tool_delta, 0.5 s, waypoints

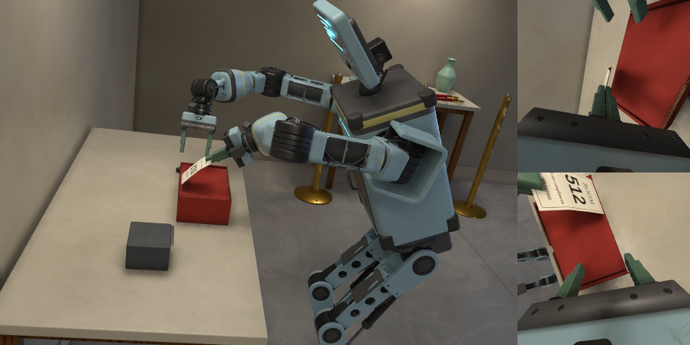R -115 673 1588, -2 90 -43, -100 0 5, 72. L -55 638 1456, -82 56 5, 57 82 5, 0. Base. Camera 1627, 6 41 91, 99 -15 0

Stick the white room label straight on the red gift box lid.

R500500499500500500500 L552508496499500497501 B500500500
